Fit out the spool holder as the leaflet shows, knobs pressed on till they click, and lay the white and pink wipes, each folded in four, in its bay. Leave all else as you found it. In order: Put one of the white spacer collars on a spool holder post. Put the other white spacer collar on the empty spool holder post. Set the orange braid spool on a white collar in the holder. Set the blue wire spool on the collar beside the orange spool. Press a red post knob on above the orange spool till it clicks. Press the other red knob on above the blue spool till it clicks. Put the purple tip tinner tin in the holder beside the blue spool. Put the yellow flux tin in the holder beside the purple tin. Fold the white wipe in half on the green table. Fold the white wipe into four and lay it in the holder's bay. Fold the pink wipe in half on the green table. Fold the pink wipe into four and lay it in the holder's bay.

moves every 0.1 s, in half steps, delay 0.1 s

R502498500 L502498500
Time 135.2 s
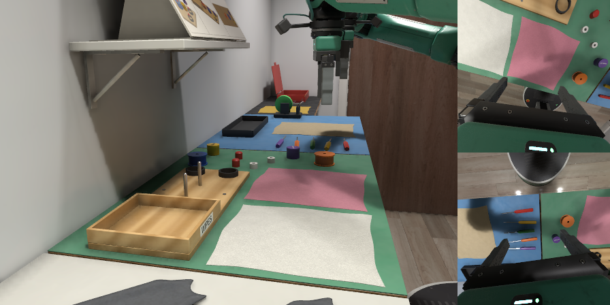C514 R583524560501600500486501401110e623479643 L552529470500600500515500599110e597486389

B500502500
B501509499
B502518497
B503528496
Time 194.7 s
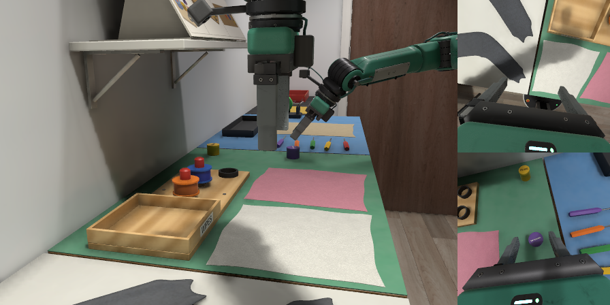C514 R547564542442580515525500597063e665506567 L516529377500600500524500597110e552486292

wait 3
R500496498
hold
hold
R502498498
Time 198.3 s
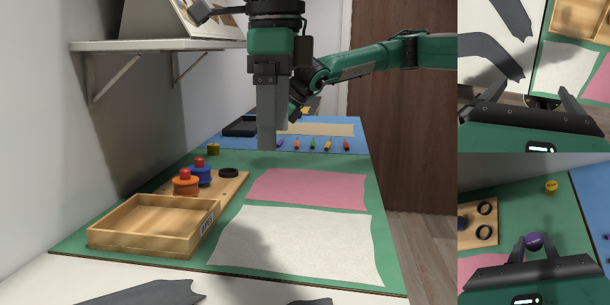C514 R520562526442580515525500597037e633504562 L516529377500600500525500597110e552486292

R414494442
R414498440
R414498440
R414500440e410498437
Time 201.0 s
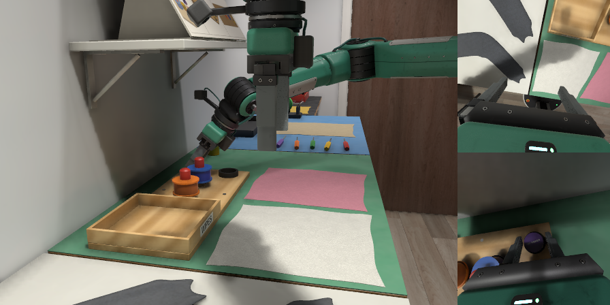C514 R477573498442580515525500597049e590509534 L516529377500600500525500597110e552486292

hold
R522478497
R542458501500500500505
R558452527
R565460556500500500505e559476553
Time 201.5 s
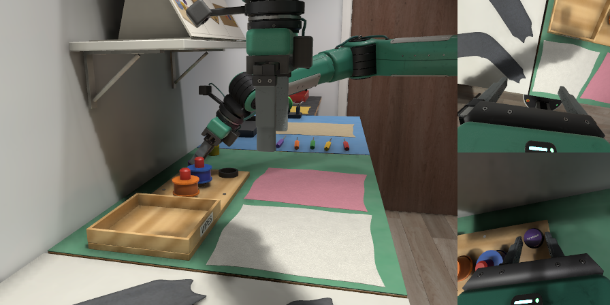C514 R481569498442580516525500597054e592507537 L516529377501600500525500597110e552486292

R564472581e567480556
R556480592500500500503e569490552
R539488600e566498544
R521490604e548502530
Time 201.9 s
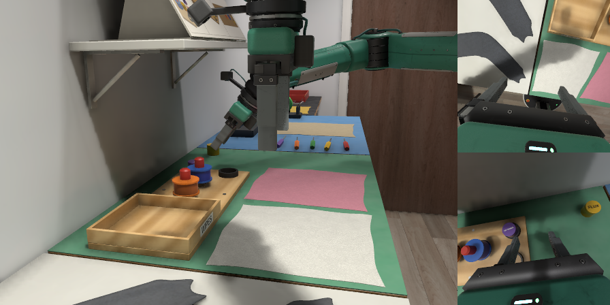C514 R494562514442580516526500597062e607503550 L516529377500600500525500597110e552485292

R501498607e535506520
R485502605e511508507
R473506604e498508498
R468508599
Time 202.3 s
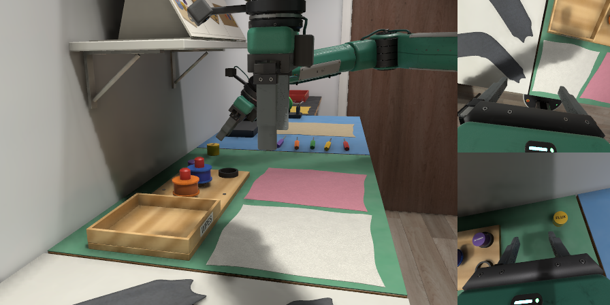C514 R495562537442580515525500597062e616504555 L516529377500600500525500597110e552486292

R472506582
R481504561
R490500531
R497498508
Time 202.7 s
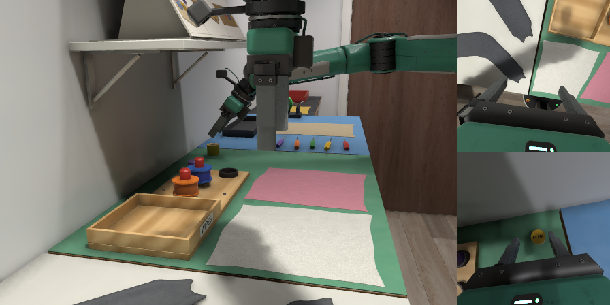C514 R488564556442580515525500597062e613506553 L516529377500600500525500597110e552486292

hold
hold
hold
hold
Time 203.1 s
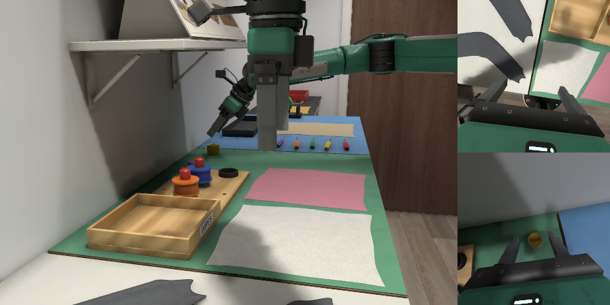C514 R488564556442580516525500597062e613506553 L516529377500600500525500597110e552485292

hold
R501498496
hold
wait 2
R496520500
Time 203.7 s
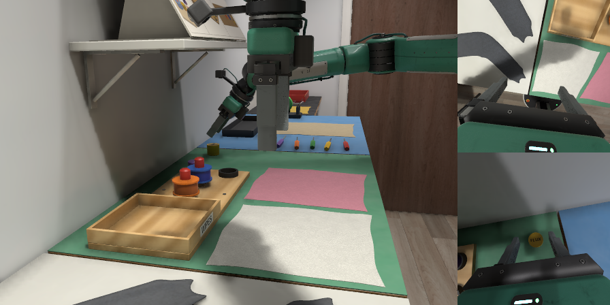C514 R488564556442580516525500597062e613506553 L516529377500600500525500597110e552486292

R488544503
R490554501
R496546500
R502524500
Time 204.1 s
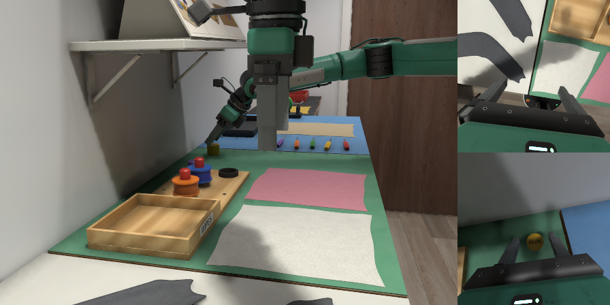C514 R486572556442580515525500597062e610510551 L516529377500600500525500597110e552486292

R504506500
hold
R502496498500500500460
R500498498500500500460
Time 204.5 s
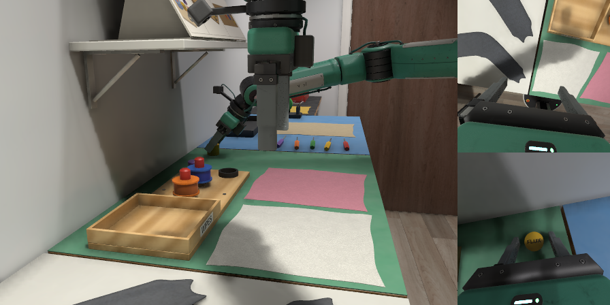C514 R486576556442580516525500597062e610512551 L516529377500600500525500597110e552485292

R500496500500500502460
R502496500500500502460
R504498500500500500490
R502498498500500500490
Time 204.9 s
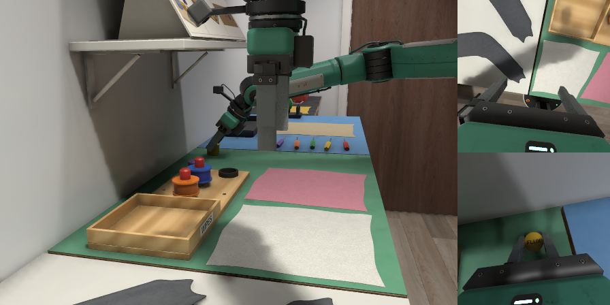C514 R486576557442580516525500597037e610512551 L516529377500600500525500597110e552486292

R502496498500500500490
hold
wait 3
R508478497
R515456490
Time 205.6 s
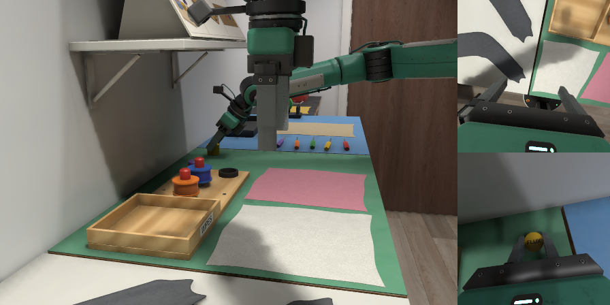C514 R486576556442580515525500597037e610512551 L516529377500600500525500597110e552485292

R520442467
R523442441e509468507
R519460421e502474500
R513478406e489486493
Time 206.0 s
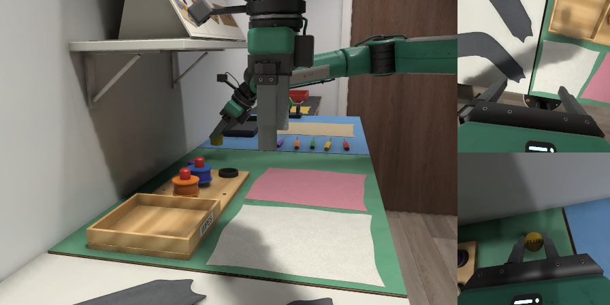C514 R489565550442580516526500597037e614506554 L516529377500600500525500597110e552485292

R512490398e480492488
R512490398e478494487
R516494399e476494485
R516498401
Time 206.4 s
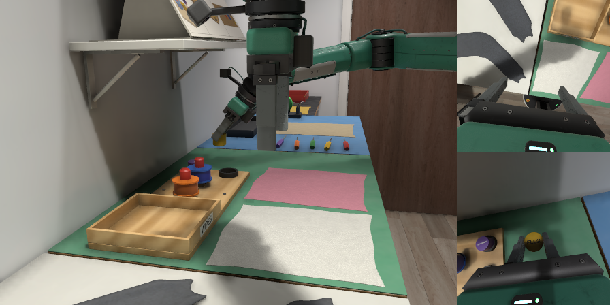C514 R492562529442580516526500597037e611503552 L516529377501600500525500597110e552486292

R518498399
R518502401
R519502405
R520506413e467496474
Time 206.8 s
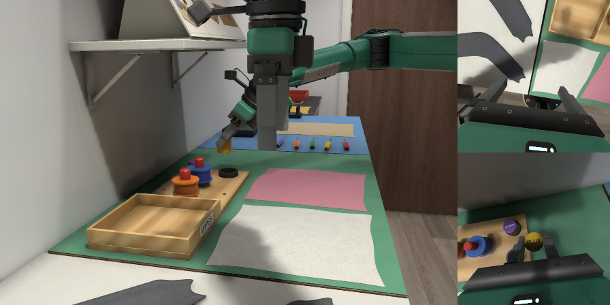C514 R495562507441580516526500597037e606503548 L516529377500600500525500597110e552485292

R514514436500500498500e471500477 Le498502502
R507520461
R504522483
R503522496
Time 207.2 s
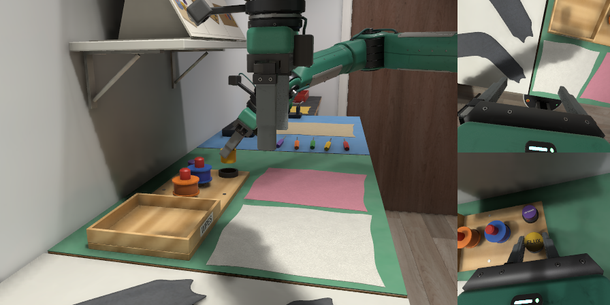C514 R498565493442580516526500597037e600503544 L516529377500600500525500597110e552485292

hold
hold
hold
hold
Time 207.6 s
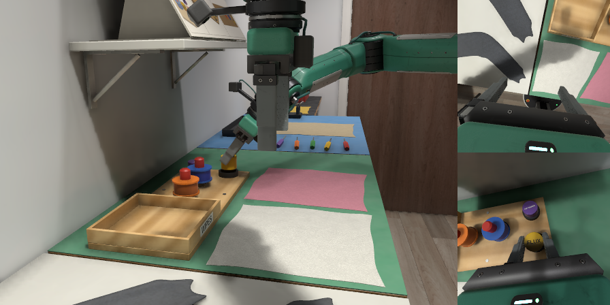C514 R498568492442580516526500597037e600505544 L516529377500600500525500597110e552486292

R502498502
hold
R502498502
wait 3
R502506500
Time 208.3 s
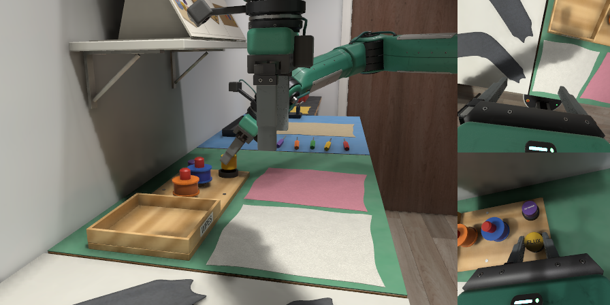C514 R498568493442580516526500597037e600505544 L516529377500600500525500597110e552486292

R500516500
R500520500
R500518502500500500512
R502512502
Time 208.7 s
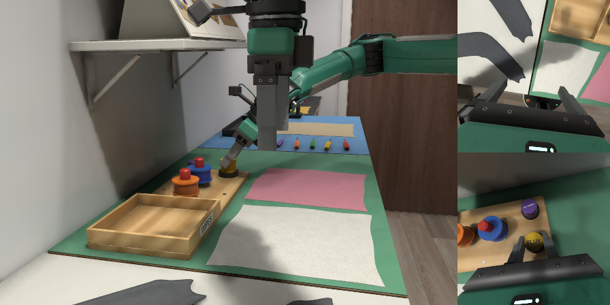C514 R498571493442580516526500597037e599507544 L516529377500600500525500597110e552486292

hold
hold
hold
hold
R520476496 L513510508500500500496
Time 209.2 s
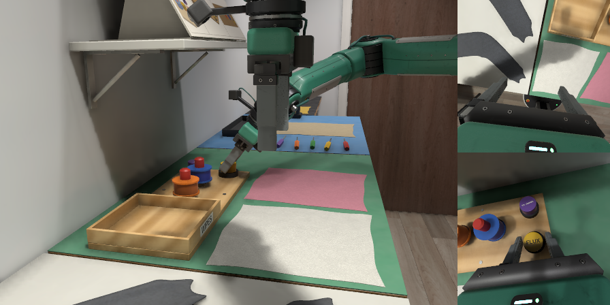C514 R498573493442580516526500597049e599508544 L516529377500600500525500597110e552486292

R538454485 L526524517500500500488
R556444463498500496500e511468509 L539538525
R561450440497500490500e493464493 L548548532500502500492
R550470415496500482500 L553554536
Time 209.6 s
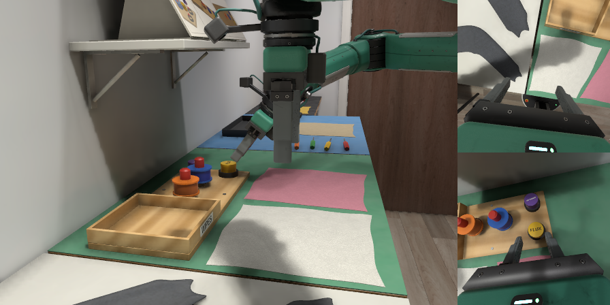C514 R506564488444581515526500597049e602504546 L522535381500600500525500597090e551487293

R536494397495500474500 L551554536500500500492
R527504388493500473500 L551554536500500500500
R522508384493500473500 L553554536500502500492
R512510388493500473500e430502420 L555552536e482516530
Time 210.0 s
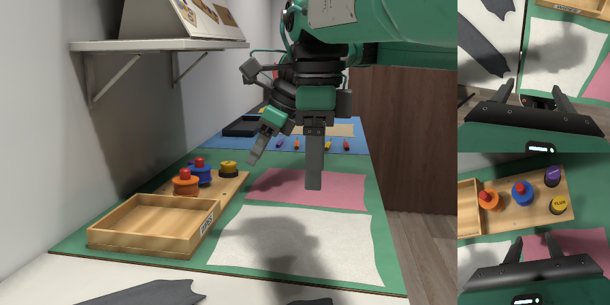C514 R514562466459590511526500597049e592500537 L533548389500600499525501597074e548491297

R500512387492502471503e430506410 L555554538502500500492e482516530
R487516391492502471500e433514401 L553554538502500500500
R475520392491500473504 L551554536500502500492
R465520397491500473500 L551552536
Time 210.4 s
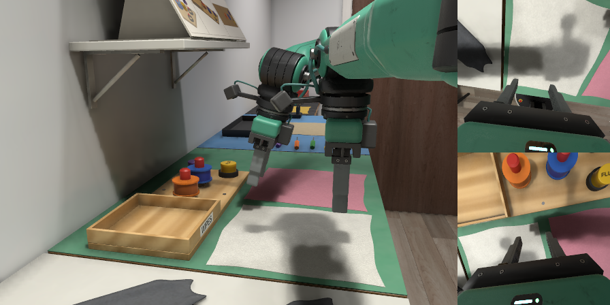C514 R512566441480598506527499596053e578501518 L544560397500600500526500597058e544495304

R460520404493500475500 L551548536500500502496
R464516422493500479500 L542540527
R475510441494500485500 L530528518502502500500
R486506469497500492500 L518512512
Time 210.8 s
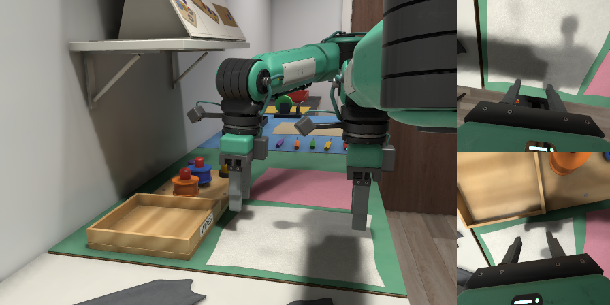C514 R504570422498600501527500596053e568507494 L554570404500600500527501596054e540500313

L507502505
hold
hold
hold
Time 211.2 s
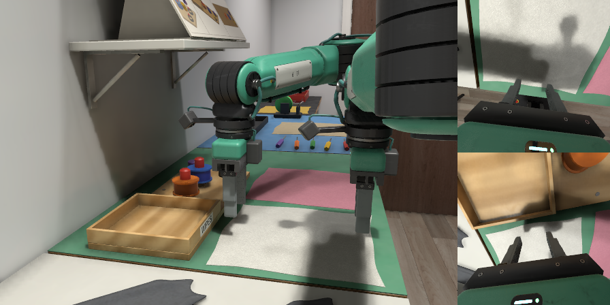C514 R503571419500600500527500596053e566508488 L555571405500600500527500596054e539502314

hold
hold
L504496501
hold
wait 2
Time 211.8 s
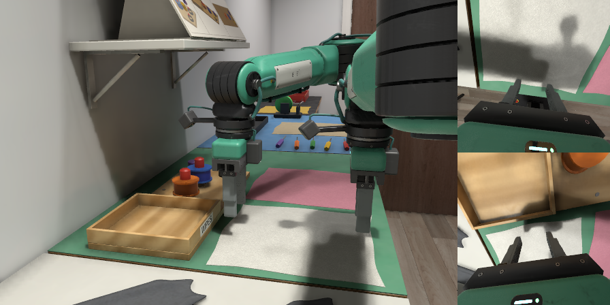C514 R503571419500600500527500596053e566508488 L555571405500600500527500596054e539501314

R506522499 L502524500
R510546497 L504548500
R508552497 L504554500e497526506
R504544500500500500460 L502544500500500500460
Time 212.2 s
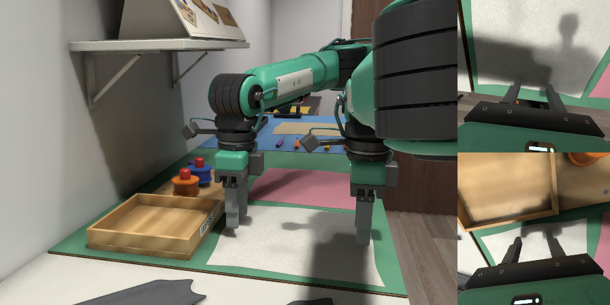C514 R504577419500600500527500596053e566511488 L555577405500600500527500596054e539505315

R502524502500500500460 L502526502500500500460
R504490501500500500460 L502502502500500500490
R502490502498500500476 L498500502500500500490
R500492500498500500500 L500498502500500500490
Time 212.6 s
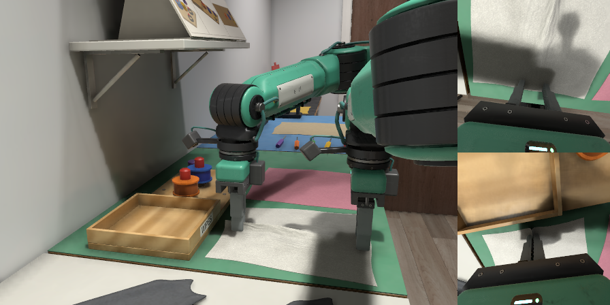C514 R504579419500600501527499596002e566513488 L555579405500600500527500596038e539506315

L502498502500500500490
L504498500500500500490
L502498500500500500490
R502498502 L502498502500500500491
